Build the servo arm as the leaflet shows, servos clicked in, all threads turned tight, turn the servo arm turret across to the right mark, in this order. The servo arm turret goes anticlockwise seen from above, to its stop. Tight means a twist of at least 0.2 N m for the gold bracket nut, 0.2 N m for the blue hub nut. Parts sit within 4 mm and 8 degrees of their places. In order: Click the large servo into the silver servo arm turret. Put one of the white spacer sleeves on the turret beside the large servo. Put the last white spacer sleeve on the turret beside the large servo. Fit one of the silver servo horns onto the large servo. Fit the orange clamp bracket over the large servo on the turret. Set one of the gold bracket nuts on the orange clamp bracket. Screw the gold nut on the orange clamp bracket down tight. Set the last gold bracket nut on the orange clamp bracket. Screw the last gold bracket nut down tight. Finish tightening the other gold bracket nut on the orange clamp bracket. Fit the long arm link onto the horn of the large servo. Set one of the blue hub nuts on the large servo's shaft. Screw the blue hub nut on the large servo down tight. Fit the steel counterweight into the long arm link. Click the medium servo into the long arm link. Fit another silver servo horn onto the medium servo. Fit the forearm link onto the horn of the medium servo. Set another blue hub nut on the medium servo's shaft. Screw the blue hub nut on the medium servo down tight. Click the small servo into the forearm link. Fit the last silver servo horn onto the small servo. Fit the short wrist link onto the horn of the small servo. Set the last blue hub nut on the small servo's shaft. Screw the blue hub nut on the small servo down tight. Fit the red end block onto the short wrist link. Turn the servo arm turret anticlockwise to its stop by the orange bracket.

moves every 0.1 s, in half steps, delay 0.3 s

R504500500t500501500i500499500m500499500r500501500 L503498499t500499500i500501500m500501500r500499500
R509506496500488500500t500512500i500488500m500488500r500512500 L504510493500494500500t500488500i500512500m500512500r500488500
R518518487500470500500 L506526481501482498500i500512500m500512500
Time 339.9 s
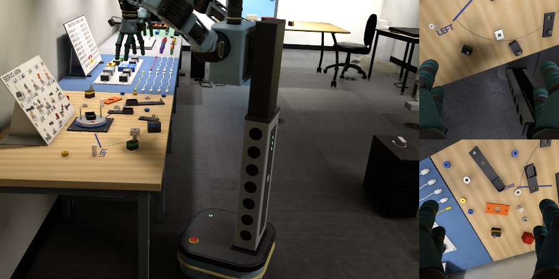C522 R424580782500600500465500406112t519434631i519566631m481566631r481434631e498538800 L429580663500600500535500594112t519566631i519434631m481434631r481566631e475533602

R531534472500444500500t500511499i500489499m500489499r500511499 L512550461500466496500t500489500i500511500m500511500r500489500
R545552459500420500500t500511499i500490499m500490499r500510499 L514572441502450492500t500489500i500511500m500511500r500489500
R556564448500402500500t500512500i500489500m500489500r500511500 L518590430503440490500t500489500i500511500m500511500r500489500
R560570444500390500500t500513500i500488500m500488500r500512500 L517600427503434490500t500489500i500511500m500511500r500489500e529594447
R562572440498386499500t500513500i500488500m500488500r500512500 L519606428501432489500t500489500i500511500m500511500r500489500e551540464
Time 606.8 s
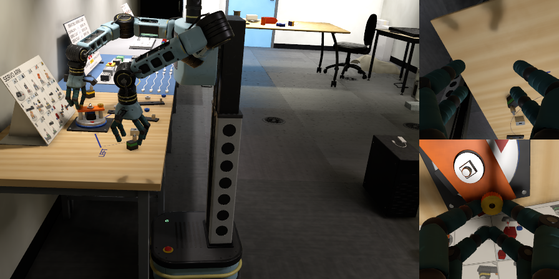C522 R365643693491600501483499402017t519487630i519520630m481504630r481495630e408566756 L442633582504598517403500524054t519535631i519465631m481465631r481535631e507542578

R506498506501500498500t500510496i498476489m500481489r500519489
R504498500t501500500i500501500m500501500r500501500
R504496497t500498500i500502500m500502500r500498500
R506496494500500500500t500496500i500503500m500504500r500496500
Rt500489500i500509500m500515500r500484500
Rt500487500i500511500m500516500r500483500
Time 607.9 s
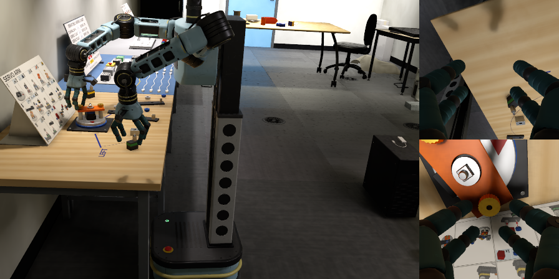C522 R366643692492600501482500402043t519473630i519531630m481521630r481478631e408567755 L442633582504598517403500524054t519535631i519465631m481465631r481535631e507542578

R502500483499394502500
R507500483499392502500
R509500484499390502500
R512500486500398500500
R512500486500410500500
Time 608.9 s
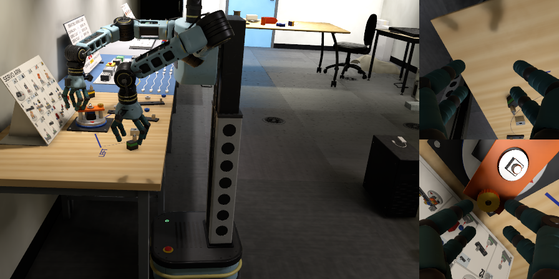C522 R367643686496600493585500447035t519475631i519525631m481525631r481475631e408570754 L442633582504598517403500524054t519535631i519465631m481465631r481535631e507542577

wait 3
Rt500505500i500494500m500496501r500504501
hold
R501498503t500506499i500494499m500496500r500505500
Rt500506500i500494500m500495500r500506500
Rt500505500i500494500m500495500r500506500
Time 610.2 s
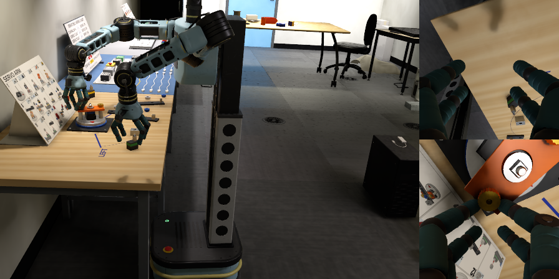C522 R367643686497600492590500456019t519483631i519518632m481518631r481484631e408570754 L442633582504598517403500524054t519535631i519465631m481465631r481535631e507542577

Rm500495500r500506500
Rm500495500r500506500
Ri500501500m500495500
Rt500501499i500500501r500501499
Rt500509497i500488496m500488494r500512494
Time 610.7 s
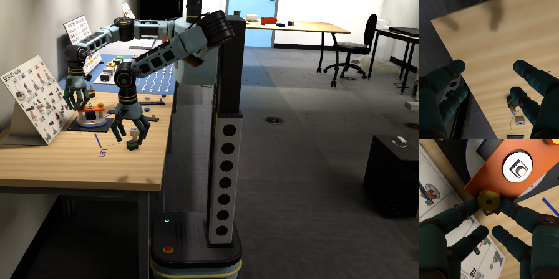C522 R367643686497600492590500456021t519481631i519519631m481511631r481492631e408570754 L442633582504598517403500524054t519535631i519465631m481465631r481535631e507542577

Rt500515495i500479492m500480489r500521488
Rt500513495r500520489
Rt500514494i500479490m500480488r500522487
R504498505t500516493i500475488m500476485r500525484
R505498507t500518492i500472485m500473482r500528481
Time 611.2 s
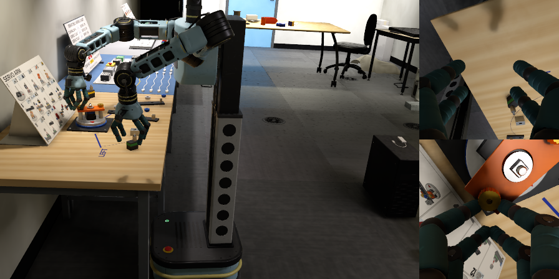C522 R367643685496600492590500456015t519485630i519516631m481506631r481496631e408570754 L442633582504598517403500524054t519535631i519465631m481465631r481535631e507542577

R507498513t500520490i500469482m500470478r500531477
R509498516t500523488i500467479m500467475r500534473
R510498519502502501500t501524487i500464476m500465472r500537470
R511498522502506501500
R510498524502512501500r500536470
R510498524501518498500
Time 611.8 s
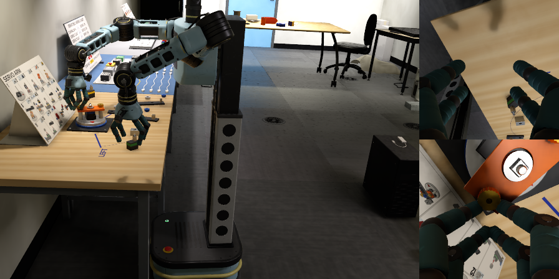C522 R367643685496600492590500456012t518486630i519515630m481506630r481496631e408570754 L442634581504598517403500524054t519535631i519465631m481465631r481535631e507541578

R510498524501522498500
R511498522501520498500
hold
hold
hold
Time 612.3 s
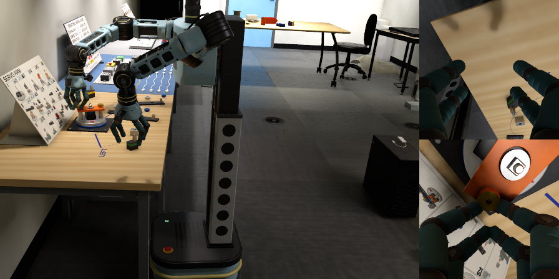C522 R367643686495600492586500449013t517486630i519515630m481506630r481496631e408569756 L442634581504598517403500524054t519535631i519465631m481465631r481535631e507541578

hold
R512500520504510497500
R513500523504518497500
R513500523504526497500
R513500523503526499500
R513500523503520499500
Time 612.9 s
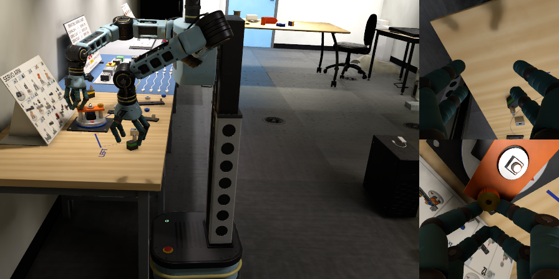C522 R367643686494599491583500445013t517486630i519515630m481506630r481496631e408569757 L442634581504598517403500524054t519535631i519465631m481465631r481535631e507541578

hold
hold
R516500520504504497500
hold
hold
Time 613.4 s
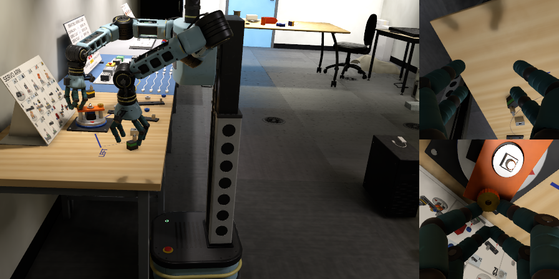C522 R366643687493599492575500434013t516486630i519515630m481506630r481496631e408568757 L442634581504598517403500524054t519535631i519465631m481465631r481535631e507541578

R514498521502514496500
R514498521501522498500
R514500521501522498500
hold
R516500520504508497500
hold
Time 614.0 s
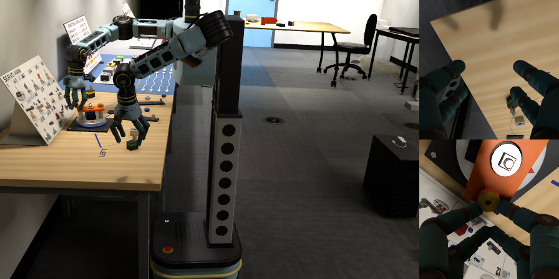C522 R366643687493599493571500430013t515486630i519515630m481506630r481496631e408568757 L442634581504598517403500524054t519535631i519465631m481465631r481535631e507541578

hold
hold
R518498521503518499500e501494498
R518498521503530499500e500494496
R518498521502530496500e500496496
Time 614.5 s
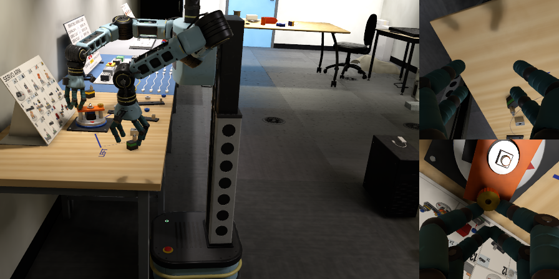C522 R365643687493599493567500426012t516487629i519515630m481506630r481496631e408568757 L441634581504598517403500524054t519535631i519465631m481465631r481535631e507541578

R521500520502518496500e500498496
hold
hold
hold
hold
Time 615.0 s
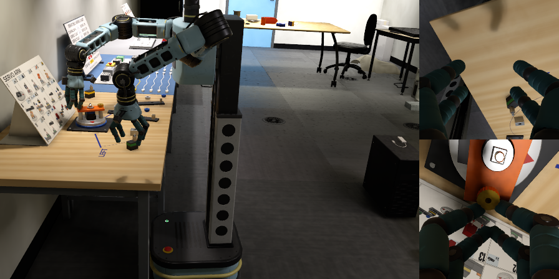C522 R364643687492599494557499418009t515488629i519513630m481506630r481496631e408567756 L441634581505598517403500524054t519535631i519465631m481465631r481535631e507540578

R523498520504510497500
R523498520504518497500
R523498520504518497500
hold
R526498519502506496500
hold
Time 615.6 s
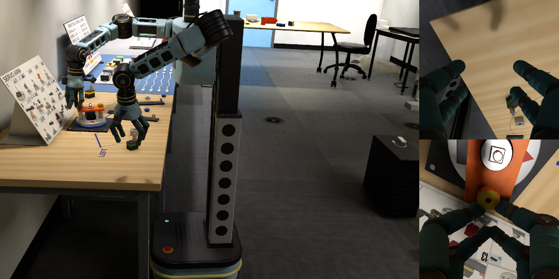C522 R364643687491599494554500416009t515489629i519513630m481506630r481496631e408567756 L441634581505598517403500524054t519535631i519465631m481465631r481535631e507540578

hold
hold
R526498519502510496500
R526498519502518496500
R526498519504518497500
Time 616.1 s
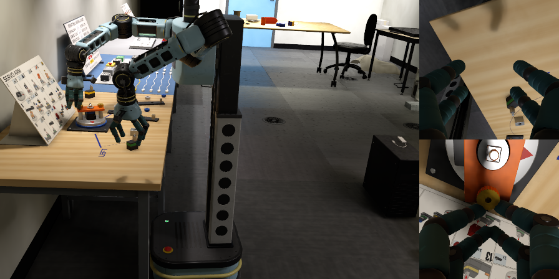C522 R364643688491599494549500413008t515489629i519513630m481506630r481496631e408566756 L441634581505598517403500524054t519535631i519465631m481465631r481535631e507540578

hold
hold
hold
R528498515503502495500
hold
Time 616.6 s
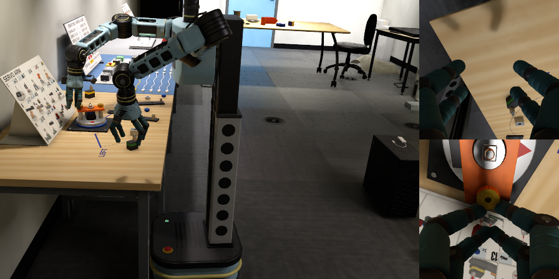C522 R364643688490599495542500409007t515490629i519513629m481506630r481496631e408566756 L441634581505598517403500524054t519535631i519465631m481465631r481535631e507540578

hold
hold
R529498518502510496500
R529498518502518496500
R529498518502518496500
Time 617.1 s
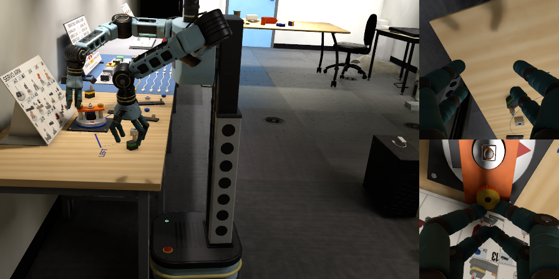C522 R364643688491599495541500409007t515490629i519513629m481506630r481496631e408566756 L441634581505598517403500524054t519535631i519465631m481465631r481535631e507540578

R530498516
hold
R511494506499498502500
hold
hold
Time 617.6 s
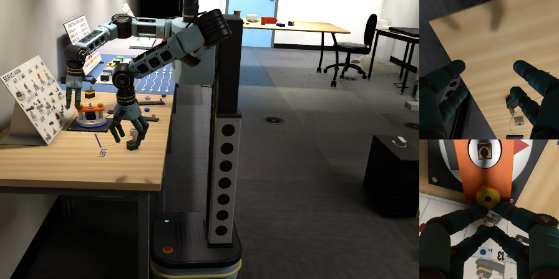C522 R363643689490599496532499405003t515492628i519511629m481506630r481496631e408566756 L441634581505598517403500524054t519535631i519465631m481465631r481535631e507540578

Rt502515491i500471479m500463471r500538469
Rt502510495
Rt501508496i500473482m500465474r500536472
Rt501498501i500486491m500480487r500519486
Rt501482506i500507501m500506498r500492498
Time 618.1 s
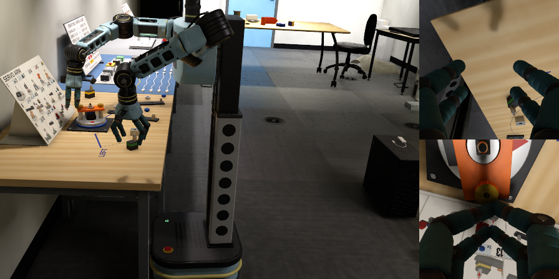C522 R363643688489599495533499406000t517500624i519507628m481506630r481496631e408566755 L442633582504598517403500524054t519535631i519465631m481465631r481535631e507540578

Rt502475507i500518503m500520501r500478501
Rt502471507i500521504
Rt503470506
Rt503472504i500506500r500493500
Rt501492501i500501500
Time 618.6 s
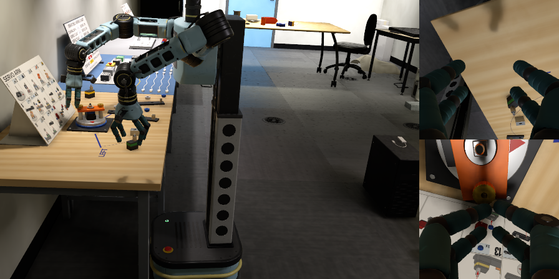C522 R363642688489599495533499406001t516495625i519513629m481511630r481489630e408566755 L442634581504598517403500524054t519535631i519465631m481465631r481535631e507541578

R501496498t500505500
R502486496t499509500
R504476500
R503470504t500503500
R503472504
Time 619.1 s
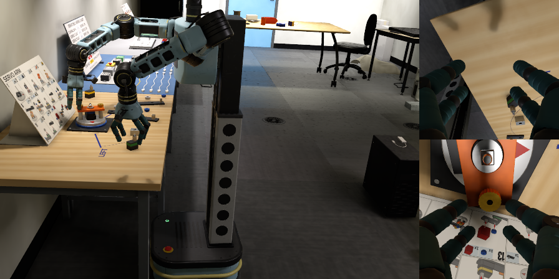C522 R364643689490599495534499406041t519469632i519526631m481525631r481474631e408567755 L442633582504598517403500524054t519535631i519465631m481465631r481535631e506541577

R501480503
hold
hold
hold
hold
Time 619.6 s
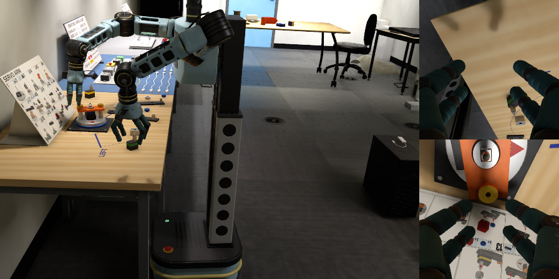C522 R364638689490599495534499406037t519474631i519526631m481526631r481474631e408565756 L442633582504598517403500524054t519535631i519465631m481465631r481535631e507541577

R498494520500486500500t500501500i500499500
R494490540500466500500
R487488570500438500500
R484490596501414498500
R485494608501396498500
R490496606501384498500
